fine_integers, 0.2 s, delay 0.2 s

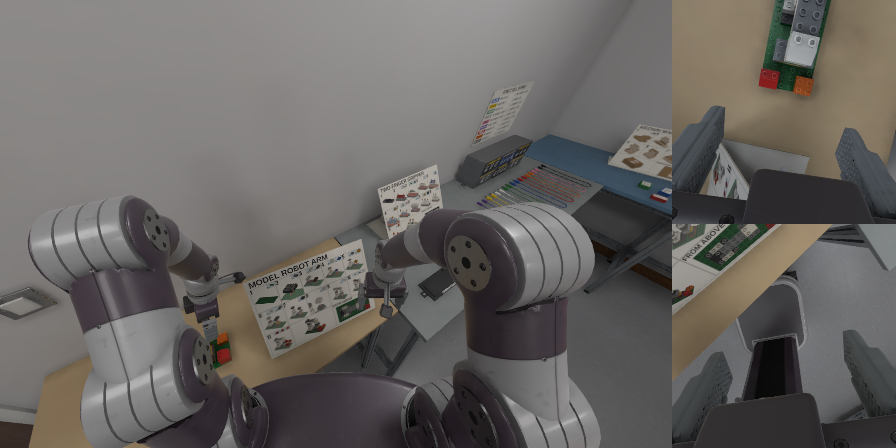R 325 -129 268, 0 0 -100, 0 -100 0, 94. L 300 354 237, -11 24 -97, 88 48 2, 94. Base. Camera 24 -1 871, 72 -1 -69, -1 -100 0
32539,-12882,26758,31404,0,-37,9400,29958,35430,23664,-14851,-25102,-2171,9400,0,0,0

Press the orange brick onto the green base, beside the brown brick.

32517,-12854,26766,31417,-1,-17,9400,30081,35228,23849,-14858,-25123,-2053,9400,-9,-3,-3
